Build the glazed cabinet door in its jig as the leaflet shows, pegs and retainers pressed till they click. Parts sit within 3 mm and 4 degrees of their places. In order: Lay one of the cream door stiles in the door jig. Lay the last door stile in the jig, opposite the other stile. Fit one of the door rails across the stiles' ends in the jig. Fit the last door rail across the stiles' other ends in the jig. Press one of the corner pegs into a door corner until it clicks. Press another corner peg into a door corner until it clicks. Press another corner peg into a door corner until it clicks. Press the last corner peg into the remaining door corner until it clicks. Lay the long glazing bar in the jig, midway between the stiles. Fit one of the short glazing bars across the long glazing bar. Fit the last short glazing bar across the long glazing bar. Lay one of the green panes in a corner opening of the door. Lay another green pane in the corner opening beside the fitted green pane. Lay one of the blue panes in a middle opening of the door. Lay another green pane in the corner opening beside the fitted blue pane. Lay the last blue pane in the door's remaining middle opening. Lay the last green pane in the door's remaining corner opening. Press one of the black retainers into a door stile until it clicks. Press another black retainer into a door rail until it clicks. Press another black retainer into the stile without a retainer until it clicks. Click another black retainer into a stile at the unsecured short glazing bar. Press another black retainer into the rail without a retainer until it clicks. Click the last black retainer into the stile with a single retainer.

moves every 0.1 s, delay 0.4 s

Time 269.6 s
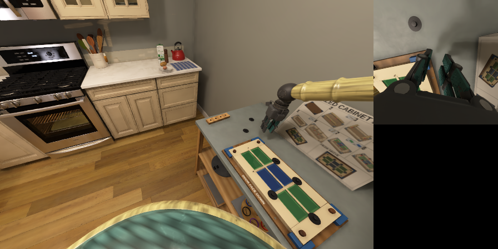C543 R616630391500600499599500488027e643519286

R504516553e474533540
R503522542e478532533
R503525527e486527522
R502522514
R500515505
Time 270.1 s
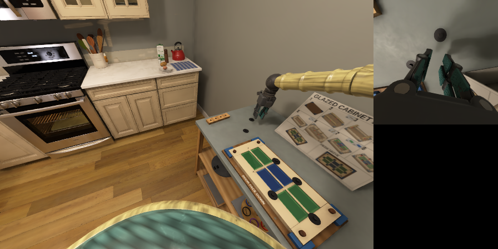C543 R618634423499600499599501488027e629535311

R500508501
hold
hold
hold
R501504499
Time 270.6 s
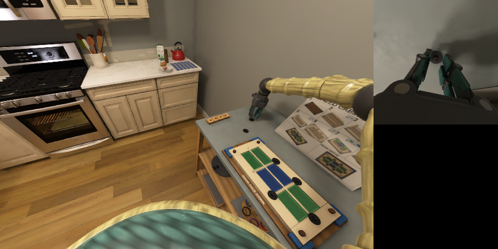C543 R618644431500600500599500488027e624544318

R501509500
R500511500
R500510500
R500507500
R500505500
hold
